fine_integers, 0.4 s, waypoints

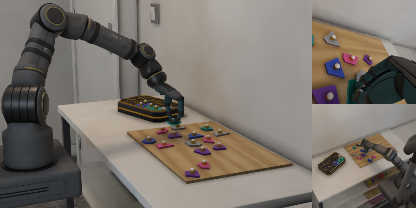R 520 89 76, 0 0 -100, 56 -83 0, 6, tips 13 30 105, 17 49 105, 3 49 105. Base. Camera -122 -1334 513, 37 90 -24, 92 -38 -1
51971,8921,7624,-29998,-9222,-67,563,1303,3046,10480,1747,4881,10501,274,4857,10528,0,0,0

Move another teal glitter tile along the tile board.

46070,17411,3917,-31167,-4325,28,0,1365,3817,10262,1717,4489,10371,312,4520,10378,0,15,5
